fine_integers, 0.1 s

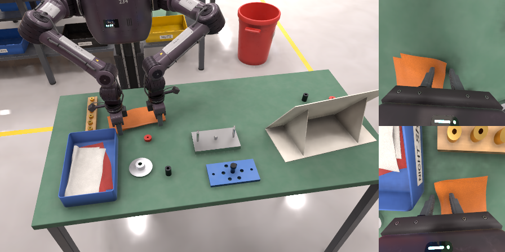R 460 -49 876, -1 0 -100, -99 -15 1, 36. L 431 126 876, 0 0 -100, 99 16 0, 37. Base. Camera 1455 132 1872, -69 9 -72, 14 99 -1
46036,-4858,87583,23825,-20439,-79,3637,43134,12635,87577,-20395,-23889,-3,3657,0,0,0

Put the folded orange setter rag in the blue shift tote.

46039,-4893,87445,23819,-20442,-83,3637,43140,12665,87304,-20390,-23884,-1,3656,-5,-1,2
